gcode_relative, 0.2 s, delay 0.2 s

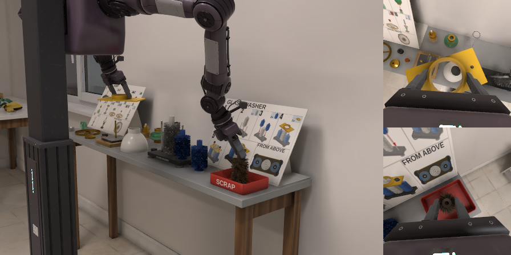R 418 -376 863, 45 -19 -87, -38 -92 0, 38. L 387 367 1001, 48 8 -87, 17 -98 0, 93. Base. Camera -641 -1403 1221, 62 76 -18, 77 -63 1

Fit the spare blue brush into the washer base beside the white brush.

T1 G91 G1 X1.9 Y17.2 Z30.1 A0.0 B0.0 C2.6 S37.5
T2 G91 G1 X-0.4 Y-0.2 Z0.2 A0.0 B0.0 C0.0 S78.0
